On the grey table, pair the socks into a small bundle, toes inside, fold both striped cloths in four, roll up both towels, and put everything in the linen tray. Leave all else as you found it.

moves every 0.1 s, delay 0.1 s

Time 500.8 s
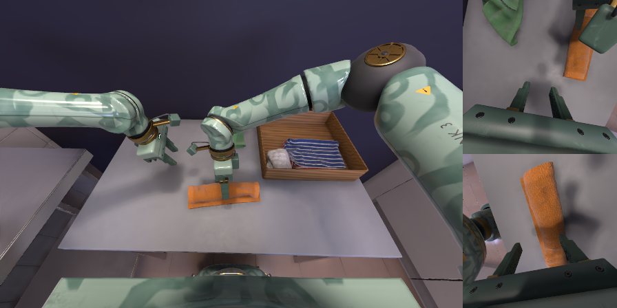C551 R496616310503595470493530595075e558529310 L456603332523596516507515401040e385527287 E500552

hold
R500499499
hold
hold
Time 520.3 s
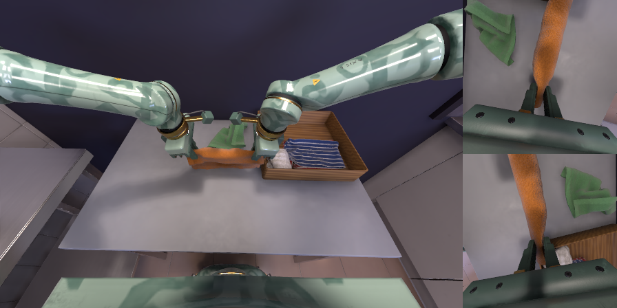C551 R521597330486597519501481598016e588510301 L474597331516597519499519402016e402519299 E500552

R503476505509500500500 L504477506508500500500
R502480504509500500500 L503481505508500500500
R501489502 L501488502
L500495500502500500500
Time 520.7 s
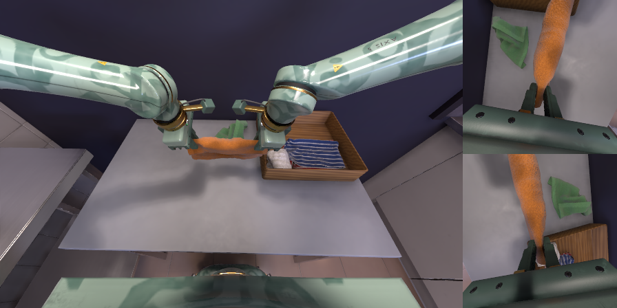C551 R522588332485594530501469595016e591503297 L476588333516594530499531405016e402513296 E500552

R500499500
hold
hold
hold
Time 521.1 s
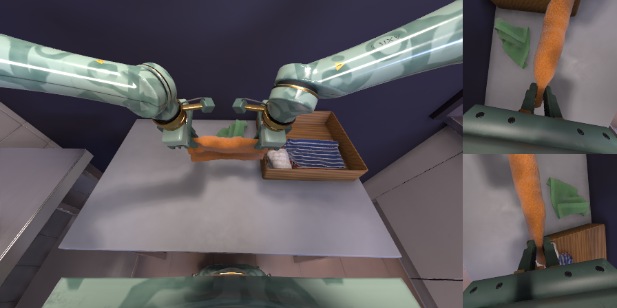C551 R522588332485594530501470595016e591502296 L476588333516594531499531405016e402512296 E500552

hold
hold
hold
hold
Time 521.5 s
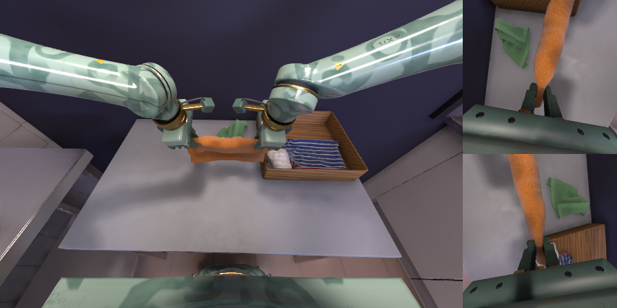C551 R522588332485594530501470595016e591502296 L476588333516594530499531405016e402513296 E500552

hold
hold
hold
hold
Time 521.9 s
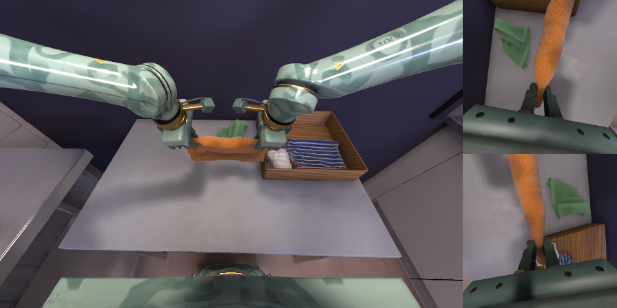C551 R522588332485594530501470595016e591503296 L476588333516594530499531405016e402513296 E500552

hold
hold
hold
hold
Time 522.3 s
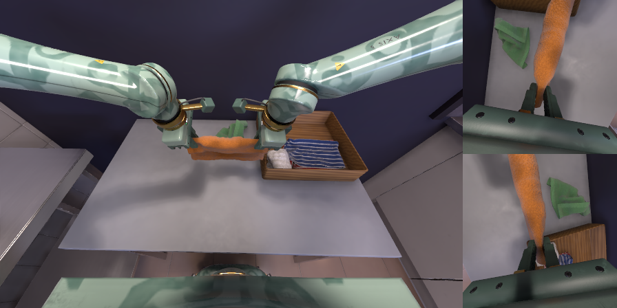C551 R522588332485594530501470595016e591503296 L476588333516594530499531405016e402513296 E500552

hold
hold
hold
hold
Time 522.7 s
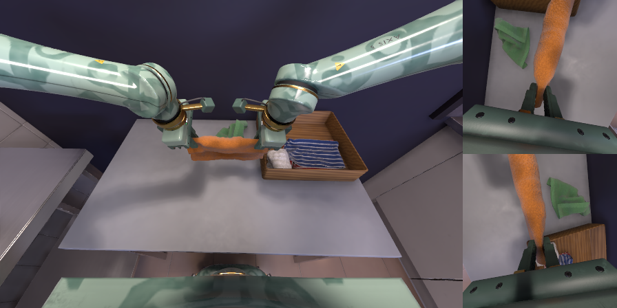C551 R522588332485594530501470595016e591502296 L476588333516594530499531405016e402513296 E500552

hold
hold
hold
hold
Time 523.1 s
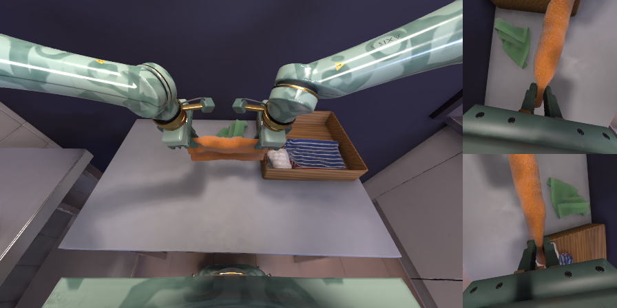C551 R522588332485594530501470595016e591502296 L476588333516594530499531405016e402513296 E500552

hold
hold
hold
hold
hold
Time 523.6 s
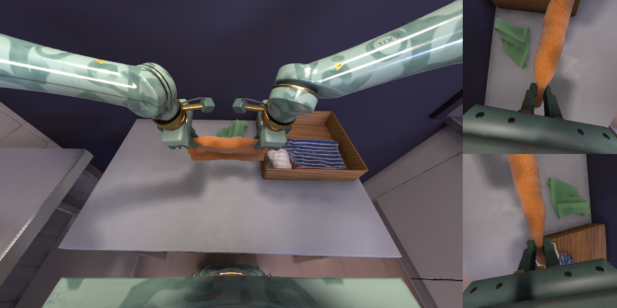C551 R522588332485594530501470595016e591502296 L476588333516594530499531405016e402513296 E500552

hold
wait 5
B500499500
B500498500
B500496500
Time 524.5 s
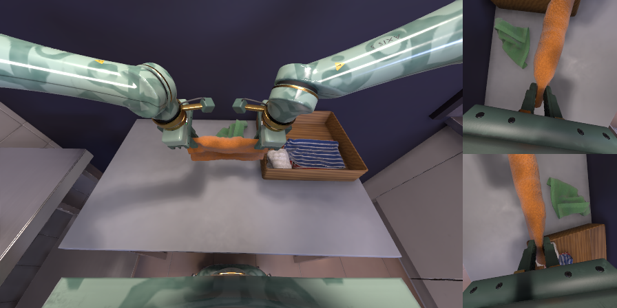C551 R522588332485594530501470595016e591503296 L476588333516594530499531405016e402513296 E500552

B500495500
B500494500
B500493500
B500491500
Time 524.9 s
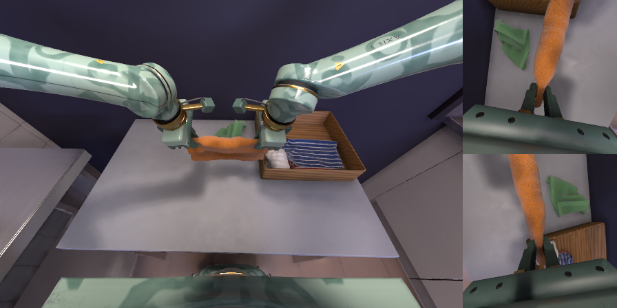C551 R522588332485594530501470595016e591502296 L476588333516594530499531405016e402513296 E500552

B500490500
B500490500
B500490500
B500490500
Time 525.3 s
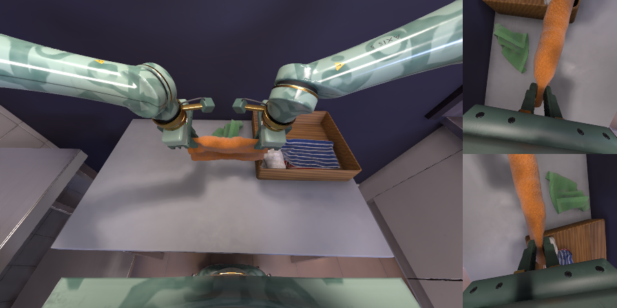C551 R522588332485594530501470595016e591502296 L476588333516594530499531405016e401513296 E500552

B500490500
B500489500
B500489500
B500490500
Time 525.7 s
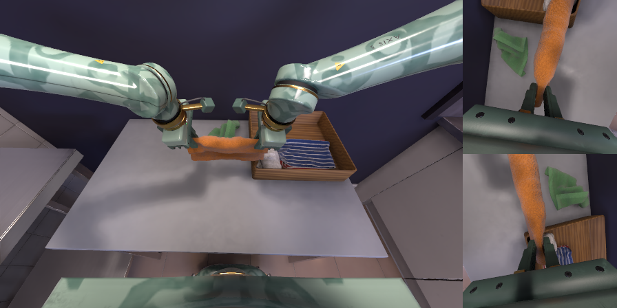C551 R522588332485594530501470595016e591502296 L476588333516594530499531405016e402513296 E500552

B500492500
B500493500
B500493500
B500494500
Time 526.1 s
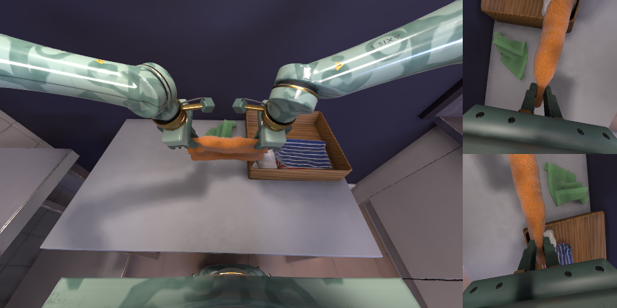C551 R522588332485594530501470595016e591503296 L476588333516594530499531405016e402513296 E500552

B500496500
B500498500
hold
B500499500
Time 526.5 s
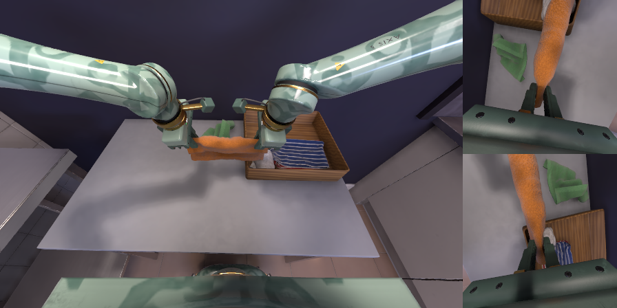C551 R522588332485594530501470595016e591503296 L476588333516594530499531405016e402513296 E500552

B500498500
B500496500
B500495500
B500494500
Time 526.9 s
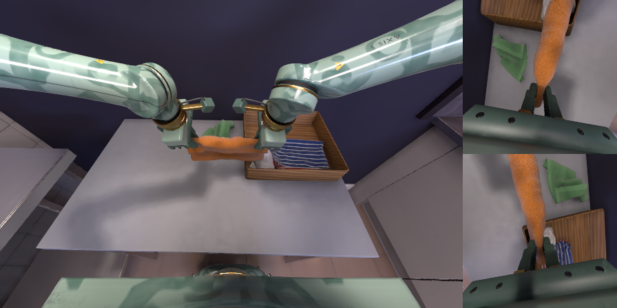C551 R522588332485594530501470595016e591503296 L476588333516594530499531405016e402513296 E500552

B500493500
B500492500
B500491500
B500490500
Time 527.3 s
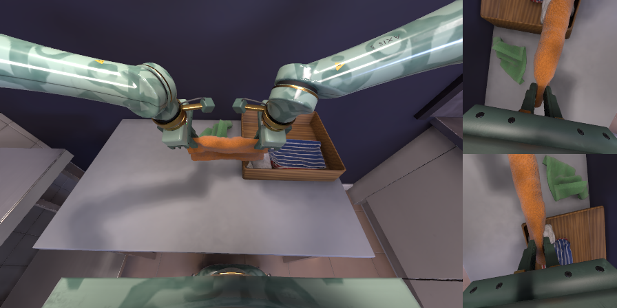C551 R522588332485594530501470595016e591502296 L476588333516594530499531405016e402513296 E500552

B500490500
B500490500
B500489500
B500489500
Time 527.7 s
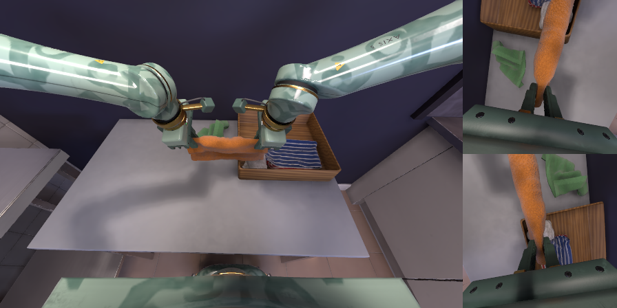C551 R522588332485594530501470595016e591502296 L476588333516594530499531405016e402513296 E500552

B500490500
B500491499
B500491500
B500492500
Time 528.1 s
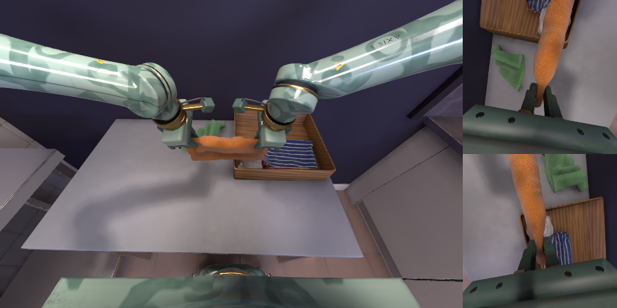C551 R522588332485594530501470595016e591503296 L476588333516594530499531405016e402513296 E500552

B500493500
B500495500
B500496500
hold
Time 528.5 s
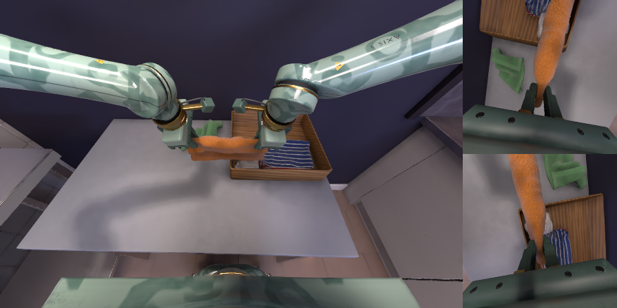C551 R522588332485594530501470595016e591503296 L476588333516594530499531405016e401513296 E500552

B500499500
B500499500
B500498500
B500496500
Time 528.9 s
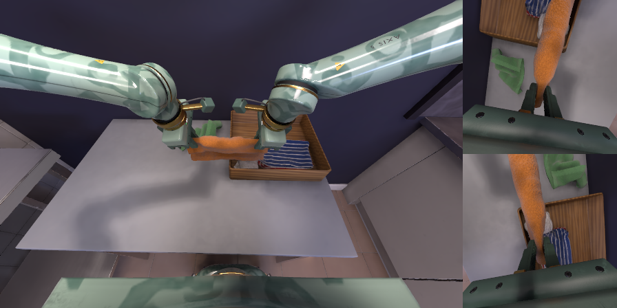C551 R522588332485594530501470595016e591503296 L476588333516594530499531405016e402513296 E500552

B500495500
B500494500
B500493500
B500491500
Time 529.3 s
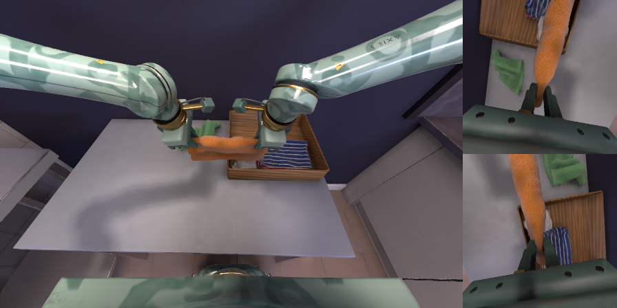C551 R522588332485594530501470595016e591502296 L476588333516594530499531405016e402513296 E500552

B500491500
B500490500
B500490500
B500489500
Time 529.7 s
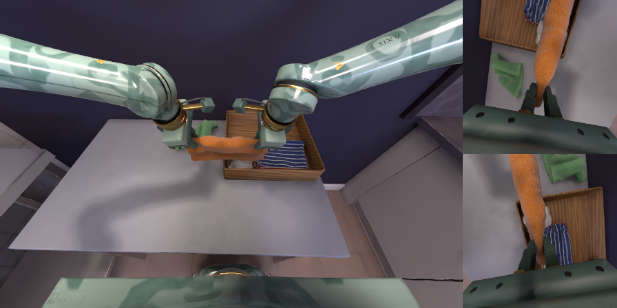C551 R522588332485594530501470595016e591502296 L476588333516594530499531405016e402513296 E500552

B500489500
B500489500
B500490500
B500491500
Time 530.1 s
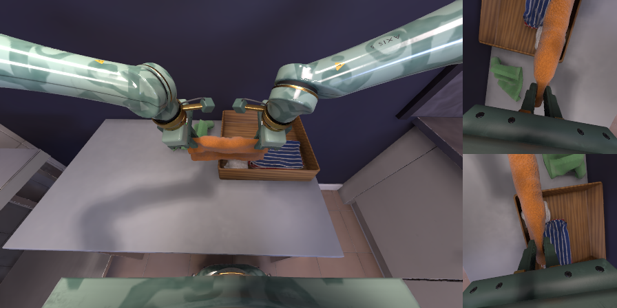C551 R522588332485594530501470595016e591502296 L476588333516594530499531405016e402513296 E500552

B500492500
B500493500
B500494500
B500495500
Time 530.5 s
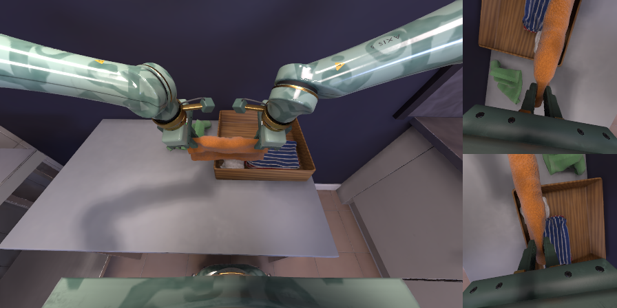C551 R522588332485594530501470595016e591503296 L476588333516594530499531405016e402513296 E500552

B500496500
hold
hold
B500499500
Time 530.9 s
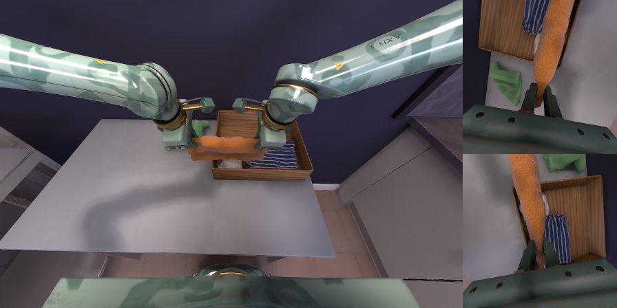C551 R522588332485594530501470595016e591503296 L476588333516594530499531405016e401513296 E500552

B500498500
B500496500
B500495500
B500493500
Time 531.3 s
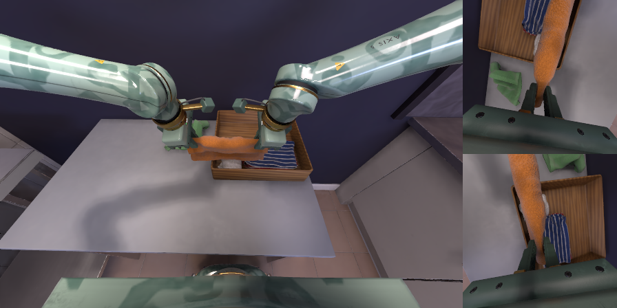C551 R522588332485594530501470595016e591503296 L476588333516594530499531405016e402513296 E500552

B500492500
B500492500
B500491500
B500490500
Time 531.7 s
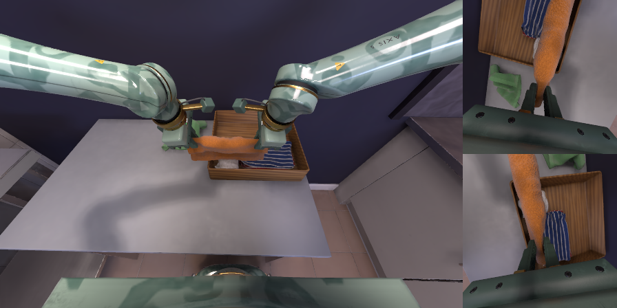C551 R522588332485594530501470595016e591502296 L476588333516594530499531405016e402513296 E500552

B500490500
B500490500
B500489500
B500489500
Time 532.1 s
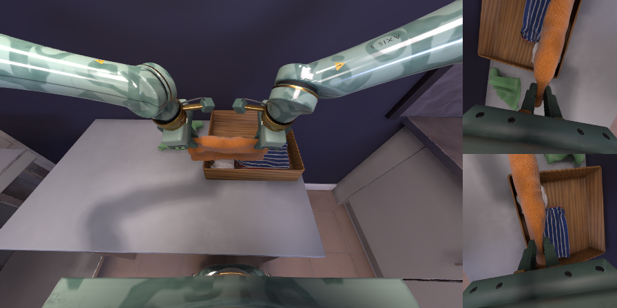C551 R522588332485594530501470595016e591502296 L476588333516594530499531405016e402513296 E500552

B500490500
B500490500
B500491500
B500492500
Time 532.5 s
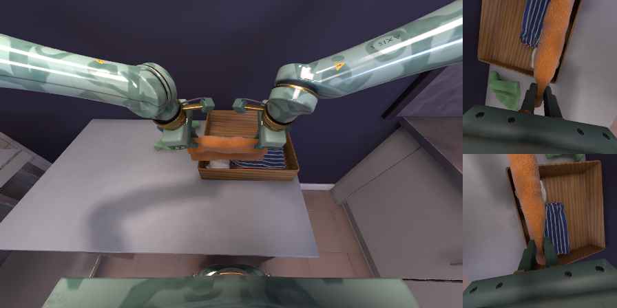C551 R522588332485594530501470595016e591503296 L476588333516594530499531405016e402513296 E500552

B500492500
B500493500
B500495500
B500496499
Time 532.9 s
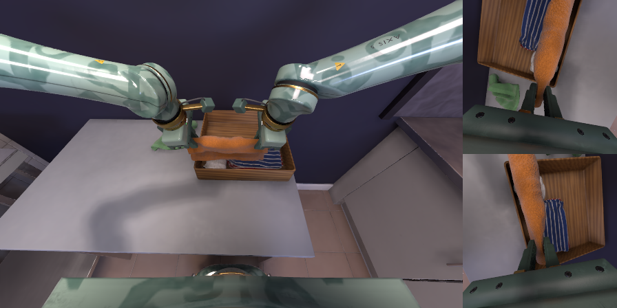C551 R522588332485594530501470595016e591503296 L476588333516594530499531405016e402513296 E500552

hold
hold
B500499500
B500497500
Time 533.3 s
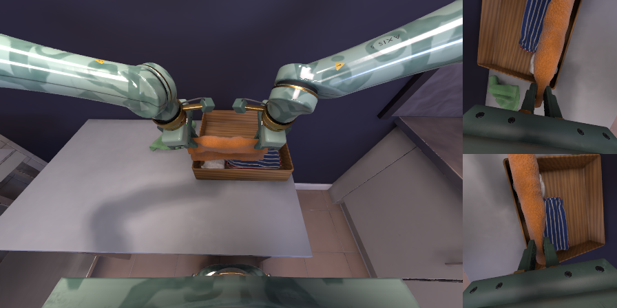C551 R522588332485594530501470595016e591503296 L476588333516594530499531405016e401513296 E500552

B500494501
B500492500
B500491500
B500490500
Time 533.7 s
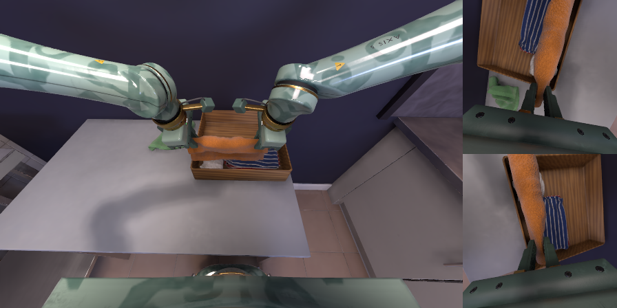C551 R522588332485594530501470595016e591502296 L476588333516594530499531405016e402513296 E500552

B500491500
B500492500
B500494500
B500496500
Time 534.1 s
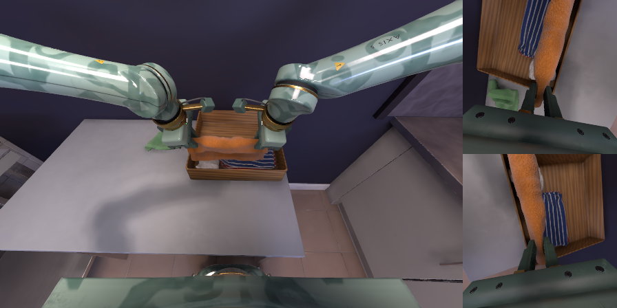C551 R522588332485594530501470595016e591502296 L476588333516594530499531405016e401513296 E500552

hold
hold
R501501508501500500500 L501501508501500500500
R502502516503500500500 L502502516502500500500
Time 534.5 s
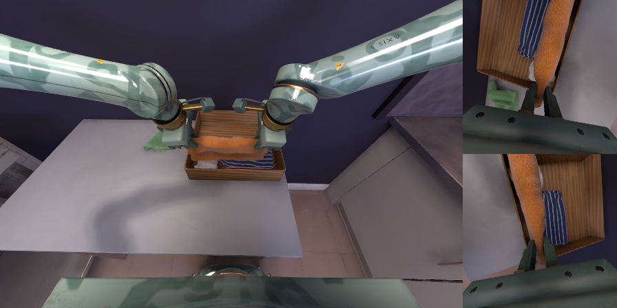C551 R522588332485594530501470595016e591503296 L476588333516594530499531405016e402513296 E500552

R503503523503500500500 L503503523503500500500
R504504526503500500500 L503504526504500500500
R504504529503500500500 L504504529504500500500
R504504532503500500500 L504504532503500500500
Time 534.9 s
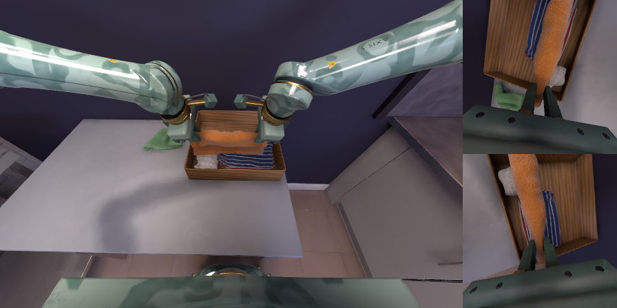C551 R523589341485593534501466594016e591505298 L477589342516593534499535406016e404515299 E500552

R504505534503500500500 L504504534503500500500
R505505536504500500500 L505505535503500500500
R505505536504500500500 L505505535504500500500
R505505535504500500500 L505505536504500500500
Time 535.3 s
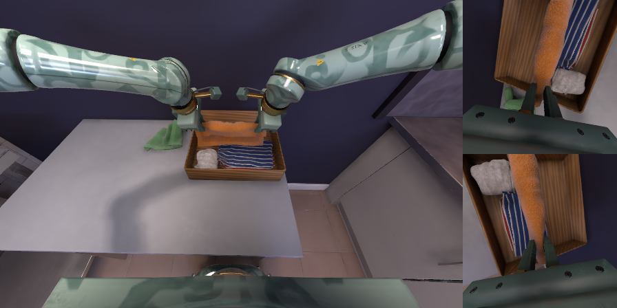C551 R525591356485592538501462593016e589510301 L479591356516591537499538407016e410520303 E500552

R504504534504499500500 L504504535504500500500
R504504533504499501500 L504504533503500500500
R504504531504500501500 L504504530503500500500e516509507
R504503528503500500500 L504503528504500500500e515509506
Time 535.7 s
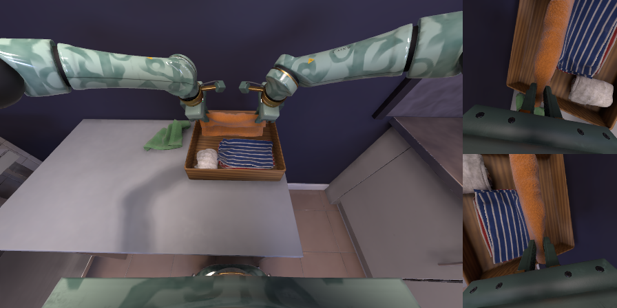C551 R527594371485590542501458591016e586516304 L481593371516590541499542409016e416525307 E500552

R503502524503500500500 L503503524504500500500e513509505
R502502520504500500500 L503502519504500500500e511507504
R501501511 L502501511
hold
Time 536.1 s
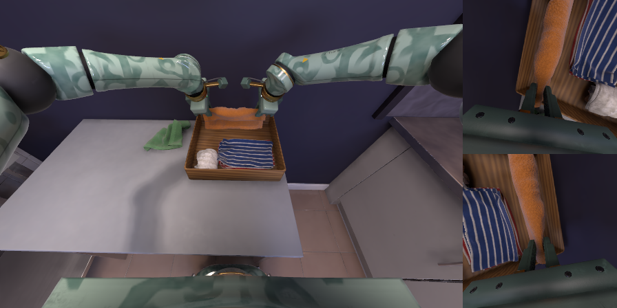C551 R529595381485588546501454589016e583521306 L483595382516588545499546411016e423529309 E500552

hold
hold
hold
L500499500
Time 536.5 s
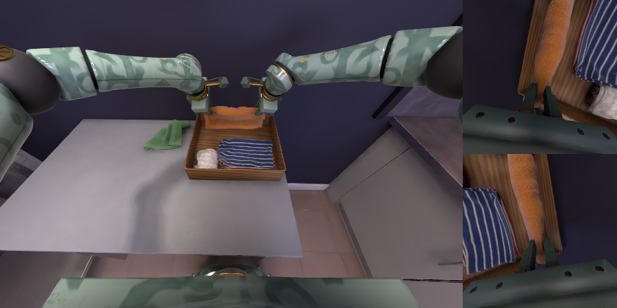C551 R529595382485587546501453588016e583521307 L483595383516587546499547412016e423529309 E500552

hold
hold
hold
hold
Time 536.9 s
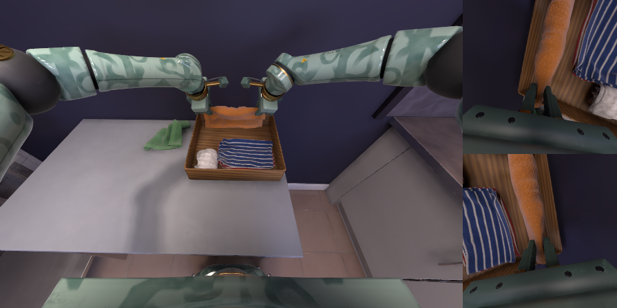C551 R529595382485587546501453588016e583521307 L483595383516587546499547412016e423529309 E500552

hold
hold
hold
hold
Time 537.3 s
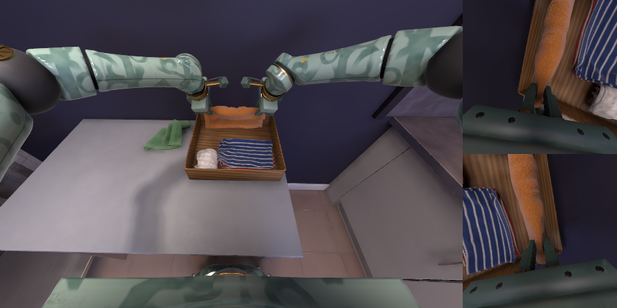C551 R529595382485587546501453588016e583521307 L483595383516587546499547412016e423529309 E500552

hold
hold
R500506502 L500506502
R501513505 L500512505
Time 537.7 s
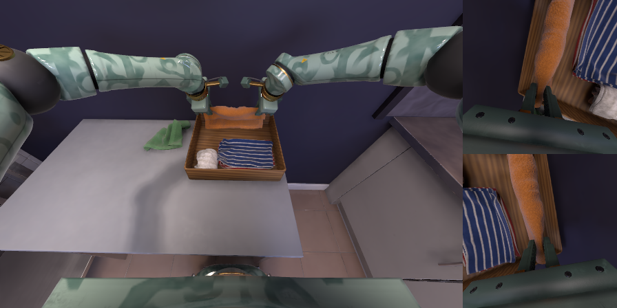C551 R529595382485587546501453588016e583521307 L483595383516587546499547412016e423529309 E500552

R501518507 L501517507
R501518508 L501519508
R501520508 L501520508
R501520509 L501520509
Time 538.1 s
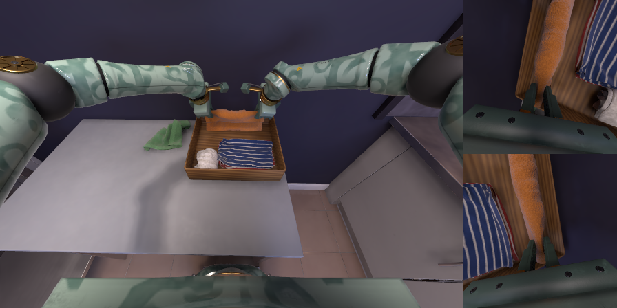C551 R529602385485587546501453588016e581527308 L483602386516587546499547412016e426534310 E500552

R500519510 L501520509
R500518510 L500519509
R500517510501500500500 L500517510
R500516510 L500516511501500500500
